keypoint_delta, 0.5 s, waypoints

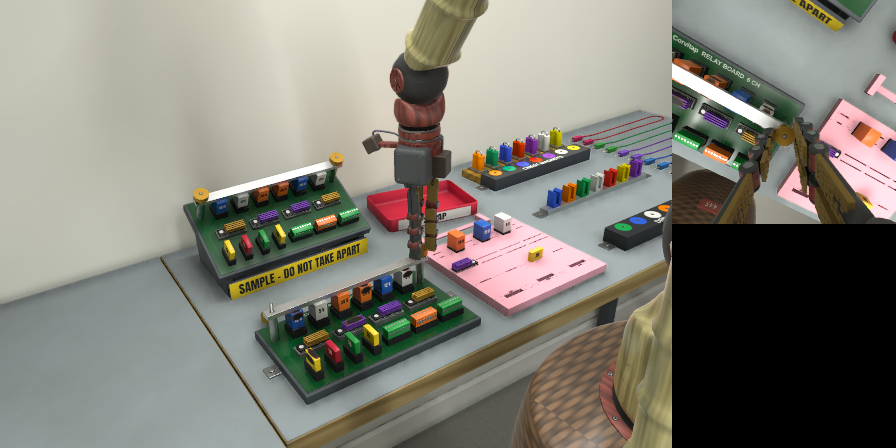R 110 493 874, 1 100 0, 45 0 89, 24. Base. Camera 589, -3 46 89, 100 6 0

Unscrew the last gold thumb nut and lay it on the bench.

R500499501542501513459501487 B500500500
